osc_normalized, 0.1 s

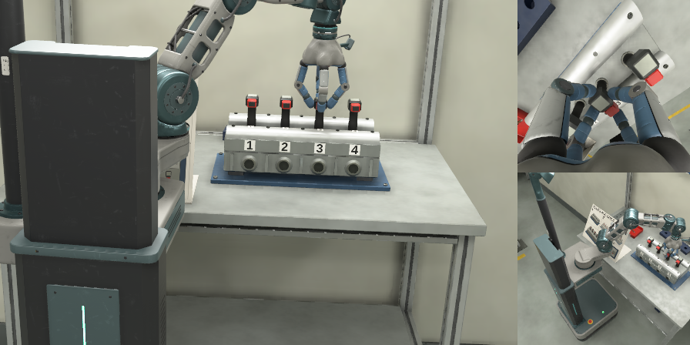R 534 -375 194, 0 0 -100, -100 -7 0, 48, tips 0 -31 156, 23 0 157, 0 36 157, -23 0 157. Base. Camera -1333 -370 660, 94 7 -33, 9 -100 4

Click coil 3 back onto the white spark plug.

[0.000, 0.000, 0.000, 0.000, 0.000, 0.000, 0.33, 0.000, -0.018, 0.001, 0.017, 0.000, 0.001, 0.000, 0.016, 0.001, -0.017, 0.000, 0.002, 0.000, 0.000, 0.000]
